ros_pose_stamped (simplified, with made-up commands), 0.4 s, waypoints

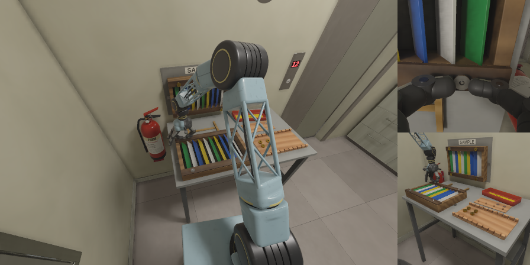R 716 189 71, 0 0 -100, -10 99 0, 14, tips 0 -22 158, 30 100 173, 0 16 160, -30 105 172. Base. Camera 21 191 796, 71 -10 -70, -15 -99 0
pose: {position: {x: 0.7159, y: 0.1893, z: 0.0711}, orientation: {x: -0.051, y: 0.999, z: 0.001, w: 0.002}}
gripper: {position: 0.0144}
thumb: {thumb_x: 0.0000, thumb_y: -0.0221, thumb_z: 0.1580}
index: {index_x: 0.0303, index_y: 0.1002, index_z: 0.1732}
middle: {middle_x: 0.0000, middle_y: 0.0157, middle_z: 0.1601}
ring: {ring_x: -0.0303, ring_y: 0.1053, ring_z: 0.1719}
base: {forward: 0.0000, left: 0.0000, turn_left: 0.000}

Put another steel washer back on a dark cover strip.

pose: {position: {x: 0.7162, y: 0.1895, z: 0.0683}, orientation: {x: -0.050, y: 0.999, z: 0.001, w: 0.002}}
gripper: {position: 0.0000}
thumb: {thumb_x: 0.0000, thumb_y: -0.0180, thumb_z: 0.1561}
index: {index_x: 0.0303, index_y: 0.1002, index_z: 0.1731}
middle: {middle_x: 0.0000, middle_y: 0.0098, middle_z: 0.1573}
ring: {ring_x: -0.0303, ring_y: 0.1106, ring_z: 0.1681}
